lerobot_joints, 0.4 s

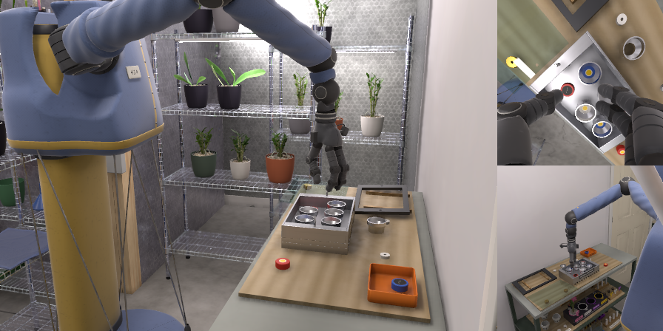R joints 109 28 -124 99 -63 12 -153, 798 -161 146, 2 -1 -100, 66 -75 2, 54, tips 0 -39 176, 15 38 178, -15 38 178. Torso joints 751. Base. Camera 870 -1510 551, -21 94 -26, 98 22 -1
{"j1.pos": 109.5, "j2.pos": 28.2, "j3.pos": -124.4, "j4.pos": 99.3, "j5.pos": -63.0, "j6.pos": 11.6, "j7.pos": -152.6, "grip.pos": 36, "thumb_x.pos": 0.0, "thumb_y.pos": -39.1, "thumb_z.pos": 176.0, "index_x.pos": 15.2, "index_y.pos": 38.0, "index_z.pos": 178.0, "middle_x.pos": -15.2, "middle_y.pos": 37.8, "middle_z.pos": 177.8, "t1.pos": 751.4, "forward.pos": 0.0, "left.pos": 0.0, "turn_left.pos": 0.0}

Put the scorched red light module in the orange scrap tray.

{"j1.pos": 108.4, "j2.pos": 28.9, "j3.pos": -124.1, "j4.pos": 103.7, "j5.pos": -62.4, "j6.pos": 9.3, "j7.pos": -149.3, "grip.pos": 36, "thumb_x.pos": 0.0, "thumb_y.pos": -38.8, "thumb_z.pos": 176.0, "index_x.pos": 15.2, "index_y.pos": 37.5, "index_z.pos": 177.9, "middle_x.pos": -15.2, "middle_y.pos": 37.3, "middle_z.pos": 177.7, "t1.pos": 751.6, "forward.pos": 0.0, "left.pos": 0.0, "turn_left.pos": 0.0}
